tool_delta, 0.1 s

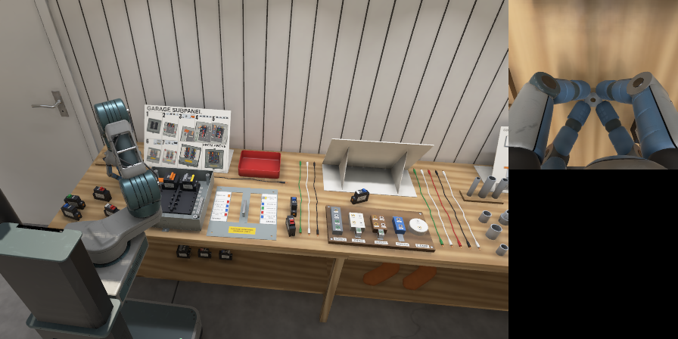R -584 1075 1212, 0 100 1, -77 0 -64, 17, tips 0 -18 156, 18 0 156, 0 18 156, -18 0 157. Base. Camera 1939, 1 65 76, 100 -1 0

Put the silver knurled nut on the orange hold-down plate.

R510487462500500500485t500508497i488500494m500486493r513500493 B500500500
